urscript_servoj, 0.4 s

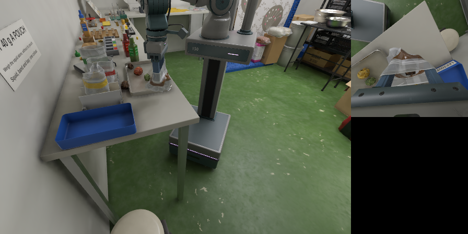R joints 63 78 86 109 100 -82 -59, 537 -90 960, 1 1 -100, 97 26 1, 66. Torso joints 599. Base. Camera 1029 191 1236, -69 -30 -66, -40 92 0
servoj([1.0931, 1.3655, 1.4986, 1.9091, 1.7378, -1.4244, -1.0351])
rq_move(102)
set_torso([0.599])
set_base([0.000, 0.000, 0.0000])

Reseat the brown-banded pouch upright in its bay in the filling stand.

servoj([1.0952, 1.3847, 1.5090, 1.9240, 1.7152, -1.4365, -1.3516])
rq_move(94)
set_base([0.000, 0.000, 0.0003])
